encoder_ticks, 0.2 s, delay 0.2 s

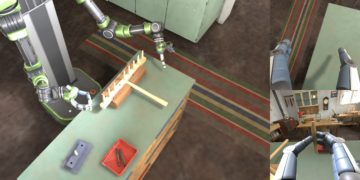R joints 19 7 119 75 -76 41, 653 -231 265, 98 19 -7, 19 -98 0, 6, tips 0 -12 144, 12 10 146, -12 10 147. L joints 27 26 88 40 -90 78, 684 443 71, 48 23 -85, 32 -94 -8, 126, tips 0 75 145, 12 -74 147, -12 -74 147. Torso joints 536. Base. Camera 1264 -584 1406, -36 42 -83, 75 66 1
2259,2132,3397,2905,1188,2512,6,0,-12,144,12,10,146,-12,10,147,2351,2349,3051,2501,1027,2939,126,0,75,145,12,-74,147,-12,-74,147,536,0,0,2048

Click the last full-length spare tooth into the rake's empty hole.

2017,1992,3539,2708,1396,2606,0,0,21,122,12,-19,129,-12,-20,129,2350,2349,3049,2501,1027,2938,126,0,75,145,12,-74,147,-12,-74,147,536,0,0,2048
